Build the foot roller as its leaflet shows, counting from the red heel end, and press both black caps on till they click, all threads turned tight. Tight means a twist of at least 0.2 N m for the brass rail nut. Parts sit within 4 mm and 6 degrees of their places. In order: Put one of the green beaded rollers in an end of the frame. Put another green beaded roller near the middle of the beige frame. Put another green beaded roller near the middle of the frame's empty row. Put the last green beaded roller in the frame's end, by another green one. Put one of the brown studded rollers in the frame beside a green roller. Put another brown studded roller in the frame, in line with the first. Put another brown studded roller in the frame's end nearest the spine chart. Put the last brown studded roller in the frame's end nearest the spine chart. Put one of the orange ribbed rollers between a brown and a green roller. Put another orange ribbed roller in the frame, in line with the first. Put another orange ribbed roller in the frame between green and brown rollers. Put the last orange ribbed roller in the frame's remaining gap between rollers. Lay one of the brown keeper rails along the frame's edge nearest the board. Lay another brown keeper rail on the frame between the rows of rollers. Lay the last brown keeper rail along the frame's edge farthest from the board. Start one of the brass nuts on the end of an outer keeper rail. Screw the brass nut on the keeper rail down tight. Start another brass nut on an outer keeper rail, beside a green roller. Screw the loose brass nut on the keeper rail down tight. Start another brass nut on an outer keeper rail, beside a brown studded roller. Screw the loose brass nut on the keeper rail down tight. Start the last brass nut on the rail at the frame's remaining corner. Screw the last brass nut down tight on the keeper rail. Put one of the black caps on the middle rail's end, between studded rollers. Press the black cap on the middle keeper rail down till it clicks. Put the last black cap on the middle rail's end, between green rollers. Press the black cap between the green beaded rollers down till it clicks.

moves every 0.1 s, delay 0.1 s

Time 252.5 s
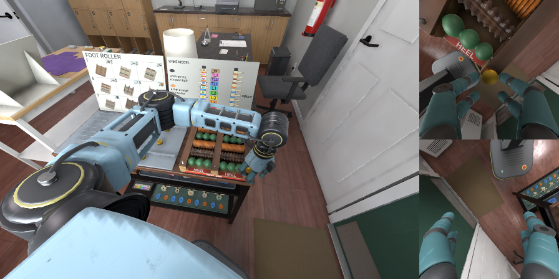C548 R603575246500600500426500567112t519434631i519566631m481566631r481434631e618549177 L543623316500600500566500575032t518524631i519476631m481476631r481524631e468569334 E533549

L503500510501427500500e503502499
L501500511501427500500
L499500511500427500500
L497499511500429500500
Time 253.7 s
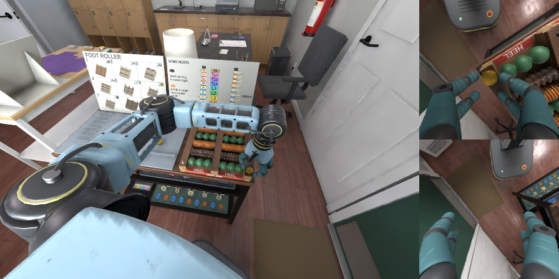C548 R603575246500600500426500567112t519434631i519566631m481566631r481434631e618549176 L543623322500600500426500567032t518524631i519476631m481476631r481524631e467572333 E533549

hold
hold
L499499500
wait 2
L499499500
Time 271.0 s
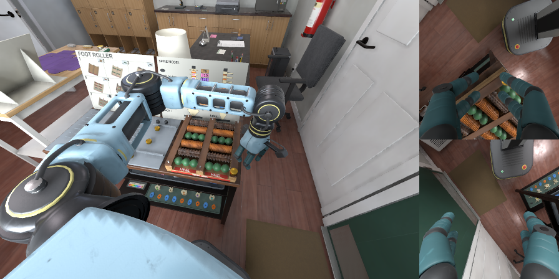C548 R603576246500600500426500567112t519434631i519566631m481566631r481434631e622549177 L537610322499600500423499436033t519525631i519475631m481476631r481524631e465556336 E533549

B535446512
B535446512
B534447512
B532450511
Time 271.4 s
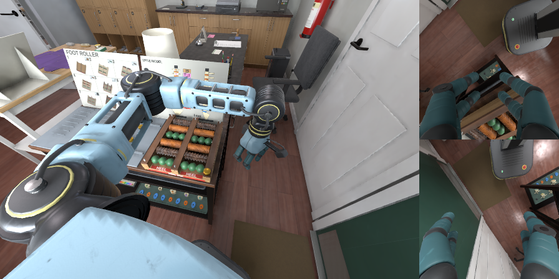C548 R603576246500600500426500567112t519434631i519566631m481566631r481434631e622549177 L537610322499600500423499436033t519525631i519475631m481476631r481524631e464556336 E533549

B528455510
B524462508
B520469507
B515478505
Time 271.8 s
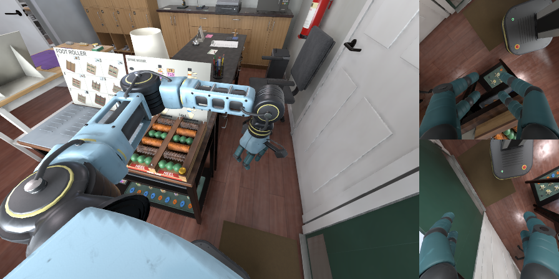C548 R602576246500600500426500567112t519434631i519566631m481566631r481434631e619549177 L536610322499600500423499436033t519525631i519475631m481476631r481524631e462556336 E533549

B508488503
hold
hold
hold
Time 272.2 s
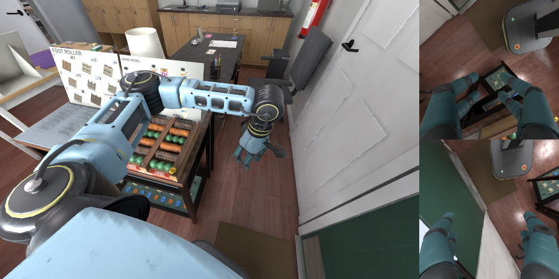C548 R602576246500600500426500567112t519434631i519566631m481566631r481434631e618549176 L536610322499600500423499436033t519525631i519475631m481476631r481524631e460556336 E533549

hold
hold
hold
hold
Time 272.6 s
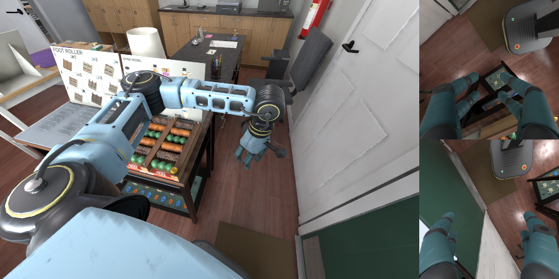C548 R603576246500600500426500567112t519434631i519566631m481566631r481434631e618549176 L537610322499600500423499436033t519525631i519475631m481476631r481524631e461556336 E533549

hold
hold
hold
L491500501500492500500t499501500i500499500m500498500r500502500
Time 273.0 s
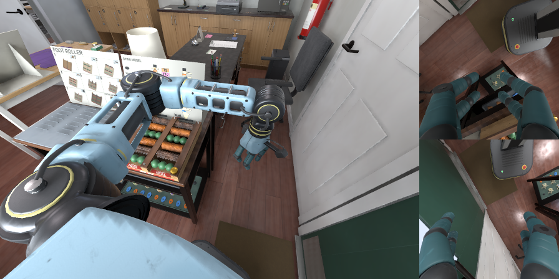C548 R603576246500600500426500567112t519434631i519566631m481566631r481434631e618549176 L537610322499600500423499436033t519525631i519475631m481476631r481524631e462556336 E533549

L480500504500482500500
L465501507500468500500
L453501510500457500500i500499500
L445502511500449500500
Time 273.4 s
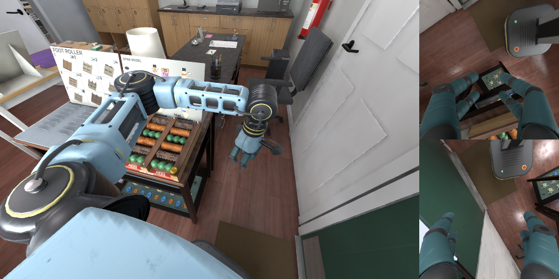C548 R603576246500600500426500567112t519434631i519566631m481566631r481434631e618549176 L527610324500600500446500416035t518526631i519474631m481475631r481526631e452557336 E533549

L441502512500446500500
L439502512500444501500
L439502512500443501500
L439501512500443501500
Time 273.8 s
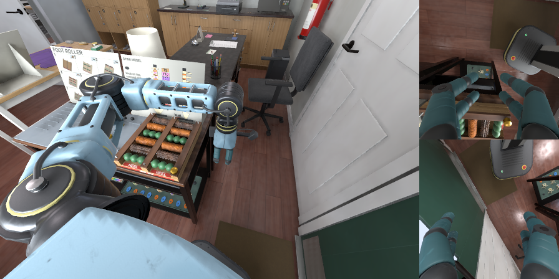C548 R603576246500600500426500567112t519434631i519566631m481566631r481434631e618549176 L508611328501600500508500400035t518526631i519474631m481474631r481526631e431557331 E533549

L440501512500443501500
L440502512500443501500
L439502512500443501500
L439502512500443501500
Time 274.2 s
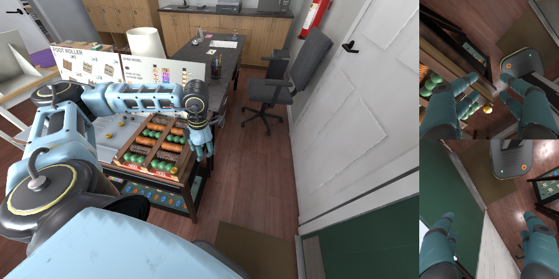C548 R603576246500600500426500567112t519434631i519566631m481566631r481434631e619549176 L490611332501600500561499421036t518526631i519474631m481474631r481526631e412557320 E533549

L439502512500443501500
L440502512500443501500
L440502512500443501500e467497453
L440501512500443501500e472499454
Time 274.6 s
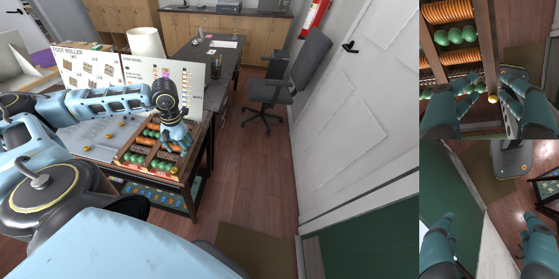C548 R603575246500600500426500567112t519434631i519566631m481566631r481434631e619549177 L470612337501600500597499476036t518526631i519474631m481474631r481526631e398555304 E533549

L439502512500443501500e476499455
L440501512500443501500e481500458
L440502512500443501500
L440502512500443501500
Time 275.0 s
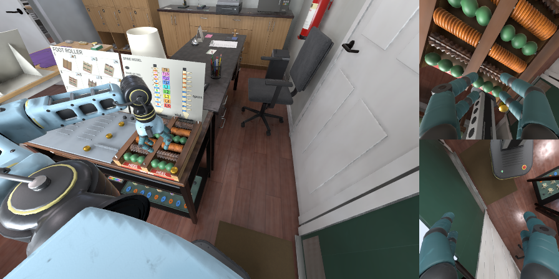C548 R603575246500600500426500567112t519434631i519566631m481566631r481434631e619549177 L450613341501600500591499542036t518526631i519474631m481474631r481526631e392555289 E533549

L440502513500444501500
L439502512500444501500e493501473
L439502512500443501500
L439502512501443501500
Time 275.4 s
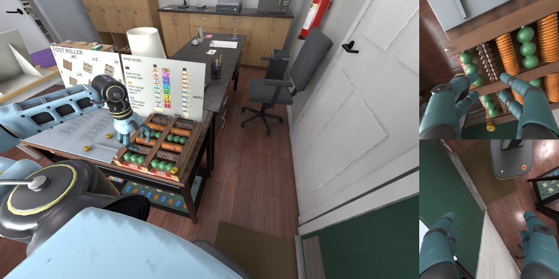C548 R603576246500600500426500567112t519434631i519566631m481566631r481434631e619549177 L430614345501600500546500589036t518526631i519474631m481474631r481526631e389555279 E533549

L440502512501443501500
L440501513500443501500e499500493
L440501513500443501500e499503497
L440501513500443501500
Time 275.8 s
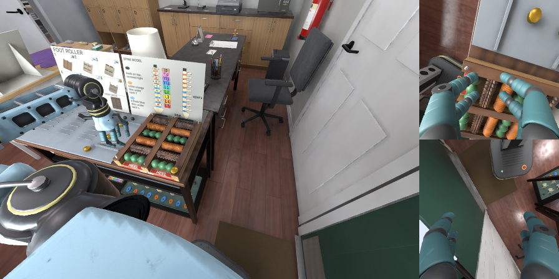C548 R603576246500600500426500567112t519434631i519566631m481566631r481434631e619549177 L410614350501600500481500598036t518526631i519474631m481474631r481526631e389555276 E533549

L440502512500443502500
L440502512500444502500
L440502512500444502500e502500512
L445501512501443502500e502503514
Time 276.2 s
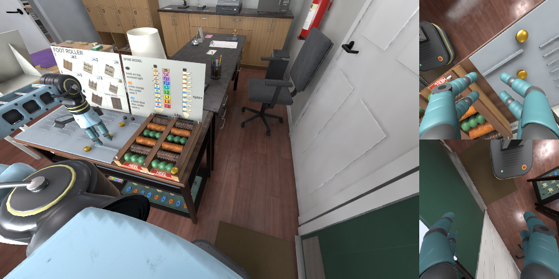C548 R603576246500600500426500567112t519434631i519566631m481566631r481434631e619549177 L387615355501600500419501559036t518526631i519474631m481474631r481526631e389555278 E533549

L450502510501444501500e503503515
L457505509501450501500e503503516
L463511507500459501500
L471520506500473502500
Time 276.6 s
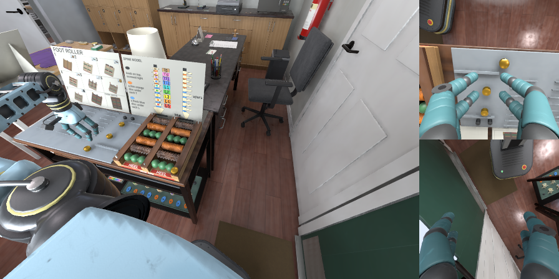C548 R603575246500600500426500567112t519434631i519566631m481566631r481434631e619549177 L372617358501600500400501503036t518526631i519474631m481474631r481526631e390556284 E533549

L477528505
L485527503
L492520502501499501500
L498511500
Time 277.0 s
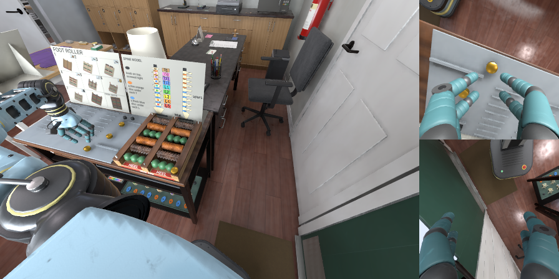C548 R603575246500600500426500567112t519434631i519566631m481566631r481434631e619549177 L366625359500600499400500491036t518526631i519474631m481474631r481526631e392557289 E533549

L500505499
L500502499
hold
hold
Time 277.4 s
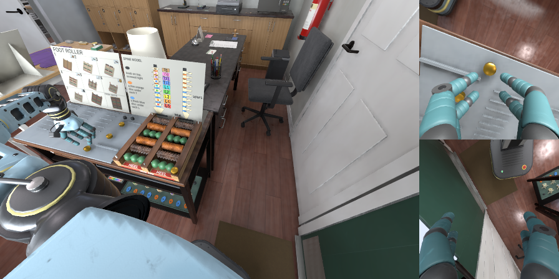C548 R603575246500600500426500567112t519434631i519566631m481566631r481434631e619549177 L365628359499600500400499491036t518526631i519474631m481474631r481526631e392557289 E533549

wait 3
L501498499
L502498499
hold
hold
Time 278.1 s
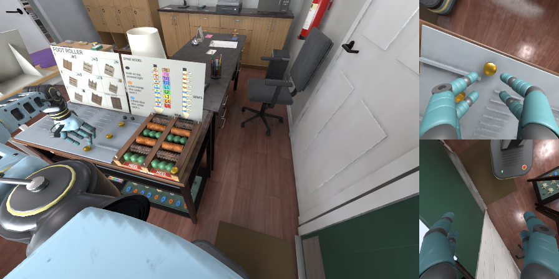C548 R603575246500600500426500567112t519434631i519566631m481566631r481434631e619549177 L366627359499600500400499491036t518526631i519474631m481474631r481526631e392557289 E533549

hold
L498502497500492500500
L497506495500484500500
L496511494500480500500
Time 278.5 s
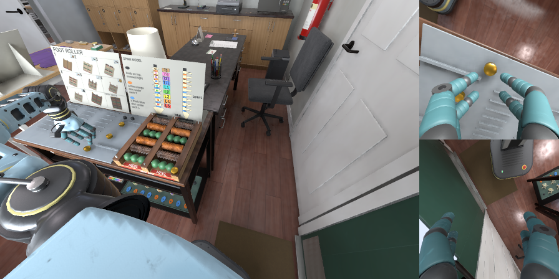C548 R603575246500600500426500567112t519434631i519566631m481566631r481434631e619549177 L365628359499600500401499484036t518526631i519474631m481474631r481526631e392557288 E533549

L496514495500481500500
L497515497500487500500
L499513498
L500509499e501505502
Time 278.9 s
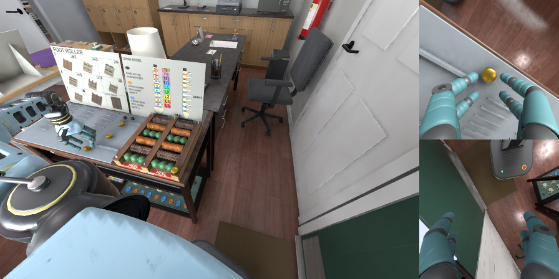C548 R603575246500600500426500567112t519434631i519566631m481566631r481434631e619549177 L364633358500600500406499467036t518526631i519474631m481474631r481526631e392557289 E533549

hold
hold
hold
L501500499
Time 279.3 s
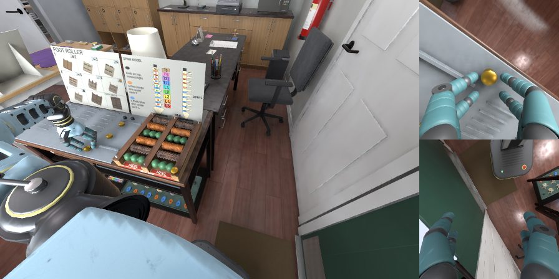C548 R603575246500600500426500567112t519434631i519566631m481566631r481434631e619549177 L364635358499600500406499467036t518526631i519474631m481474631r481526631e392558290 E533549

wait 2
L500499499
Lt500489500i500511500m500511500r500488500
Lt500497499i500505499m500504499r500495499
Lt500496500i500504500m500503500r500497500
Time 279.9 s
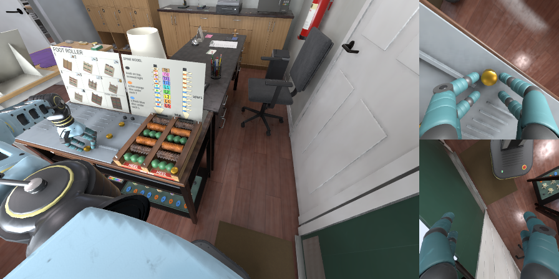C548 R603575246500600500426500567112t519434631i519566631m481566631r481434631e619549177 L364635358499600500406499467024t518520631i519479631m481480631r481520631e392558290 E533549

Lm500504500r500495500
Lt501500500m500503500r500496500
Lm500504500r500496500
Lt500499500m500501500r500499500
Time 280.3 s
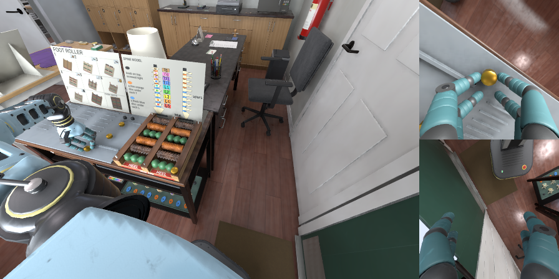C548 R603575246500600500426500567112t519434631i519566631m481566631r481434631e619549177 L364635358499600500406499467026t519521631i519479631m481483630r481516631e392558289 E533549

Lt500496499i500506498m500504499r500496499
Lt500492498i500511496m500508497r500491497
Lt500491497i500514495m500511496r500488495
L500493499r500491496
L500483499t500491497i500513496m500506498r500494498
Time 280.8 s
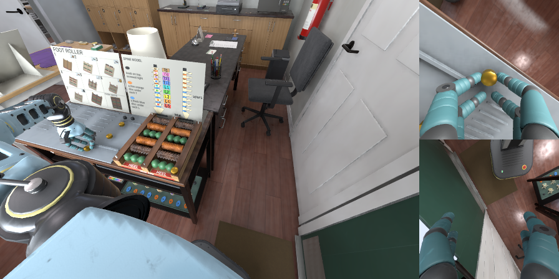C548 R603575246500600500426500567112t519434631i519566631m481566631r481434631e619549177 L364634358499600500406499467021t519518630i519481630m481492627r481507627e392558289 E533549

L503469498
L508455496t500492498
L520452491500498500500r500498499
L535459486500494500500e493494472
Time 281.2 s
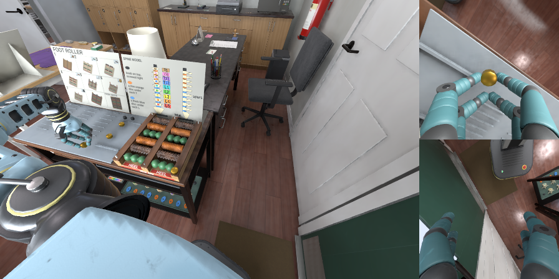C548 R603575246500600500426500567112t519434631i519566631m481566631r481434631e619549177 L366624357499600500406499467020t519518630i519481631m481492627r481506627e391556285 E533549

L549472480500492500500
L557485478500490500500
L561494476500490499500
L562498476499490499500e498499479
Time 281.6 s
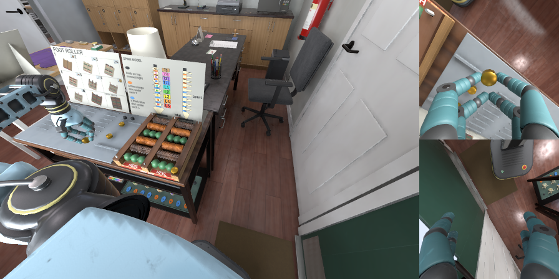C548 R603575246500600500426500567112t519434631i519566631m481566631r481434631e619549177 L384615351498600501410499457020t519518631i519481631m481493627r481506627e389554274 E533549

L558500477499491499500e499500484
L551500480499492499500e499502487
L541500484499494498500
L528500489500496498500
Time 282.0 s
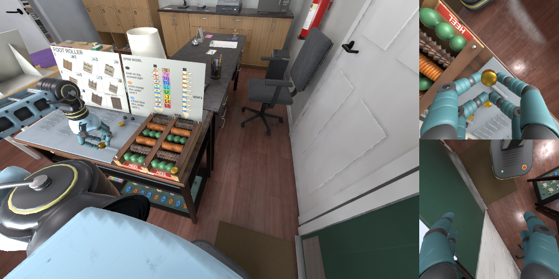C548 R603576246500600500426500567112t519434631i519566631m481566631r481434631e619549177 L402616344498600500414499448020t519518631i519481631m481493627r481506627e388554269 E533549

L517500493500497499500
L509500496
hold
L502499498499500499500
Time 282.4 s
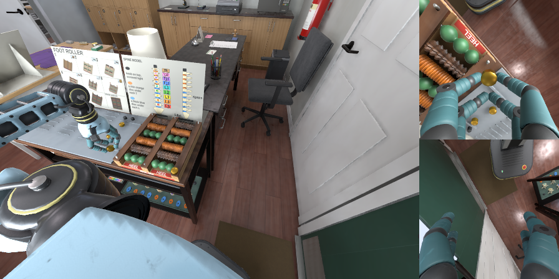C548 R603576246500600500426500567112t519434631i519566631m481566631r481434631e619549177 L406616342499600500416499446020t519518631i519481631m481493627r481506627e388554268 E533549

hold
hold
hold
hold
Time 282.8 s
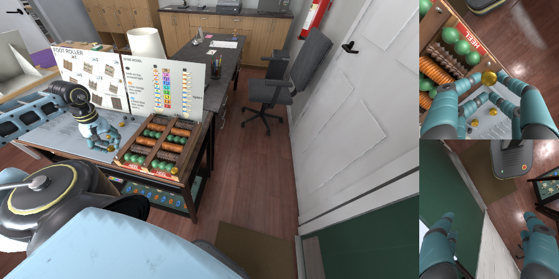C548 R603576246500600500426500567112t519434631i519566631m481566631r481434631e619549177 L406616342500600499416499446020t519518631i519481631m481493627r481506627e388554268 E533549

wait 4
L502505496
L505510492
L506512491
L505510491
L503507494
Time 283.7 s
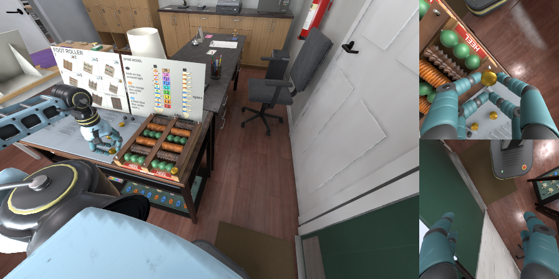C548 R603576246500600500426500567112t519434631i519566631m481566631r481434631e619549177 L408619340499600500416499446020t519518631i519481631m481493627r481506627e388554267 E533549

L501505497
L501505499
L500506499
L500507499
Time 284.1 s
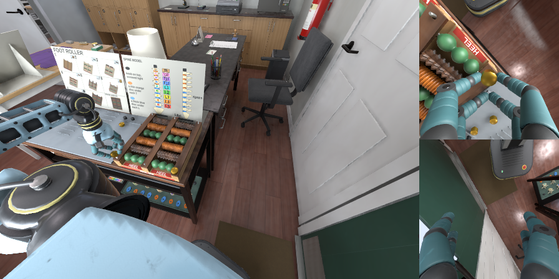C548 R603576246500600500426500567112t519434631i519566631m481566631r481434631e619549177 L408621339499600499416499446020t519518631i519481631m481493627r481506627e388554267 E533549

L500507499
L500505499
hold
hold
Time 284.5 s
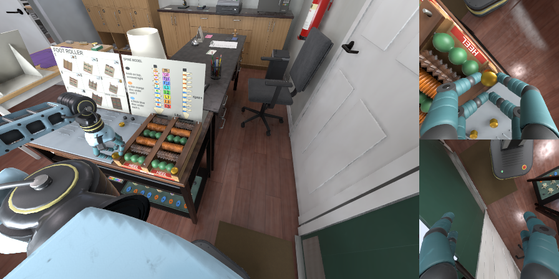C548 R603576246500600500426500567112t519434631i519566631m481566631r481434631e619549177 L408623339500600499416499446020t519518631i519482631m481493627r481506627e388554267 E533549

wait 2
Lt500490496i500515495m500505498r500495498
L500501500500502500500t500486494i500522491m500511494r500489494
L502500500500513500500t500485494m500512494
L504500501500527500500t500484494i500524490m500512494r500488494e500502502
L507500501501544500500i500525489m500513493r500487493e500501501
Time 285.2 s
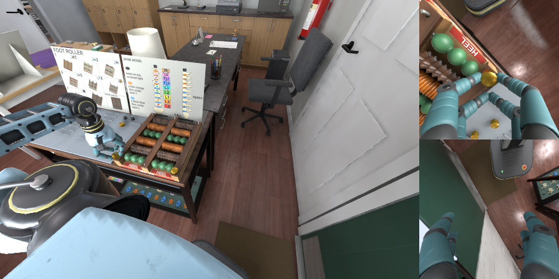C548 R603576246500600500426500567112t519434631i519566631m481566631r481434631e619549177 L409624339500600499412499453019t519517630i519482631m481494627r481505627e388554268 E533549

L510500501500558500500e500501504
L511500499500567500500m500513494e500499503
L512500496500571500500i500524490r500488494e500501500
L511500494500572499500e500500498
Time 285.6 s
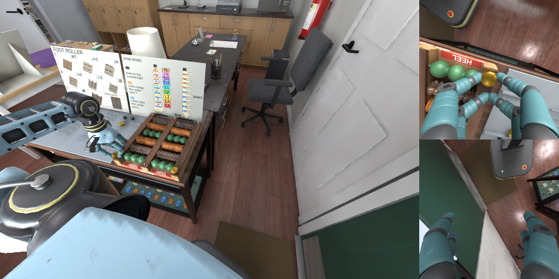C548 R603575246500600500426500567112t519434631i519566631m481566631r481434631e619549177 L411623340499600500402499518019t519518630i519483630m481494627r481505627e388553268 E533549

L510500492500572499500i500522490m500511494r500489494e500497496
L508500490500571500500t500484494i500521491r500489494e500497494
L507500488500571500500t500485495i500520492m500510495r500490495e500497491
L505500487500572500500m500509495e500498489
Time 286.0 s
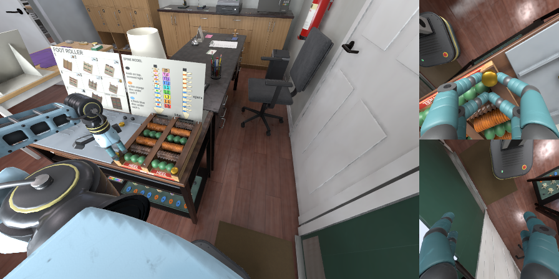C548 R603576246500600500426500567112t519434631i519566631m481566631r481434631e619549177 L415623337500600501457499590019t519518631i519483630m481494627r481505627e388553267 E533549

L502500487500572499500t499485495i500519493r500491496e501497490
L500500487500572499500t499486495i501518493m500508496e501497489
L497500487499572499500i501517493m500507496r500492496e501497490
L495500488499572500500i501517494m500507497r500493497e501496490
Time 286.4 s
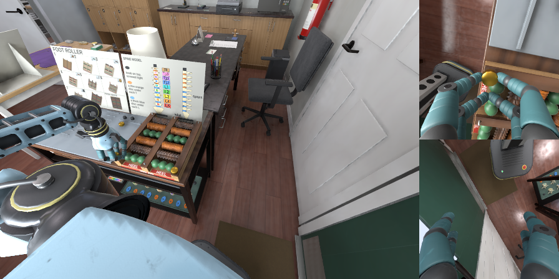C548 R603575246500600500426500567112t519434631i519566631m481566631r481434631e619549177 L415623334500600501539499592019t519518631i519483631m481494627r481505627e389551263 E533549

L493500489500572500500t500487495i501516494m500506497e501497489
L492500491500571500500r500494497e501497491
L490501493500571500500t500488496e501498493
L489500495500572500500e501498495
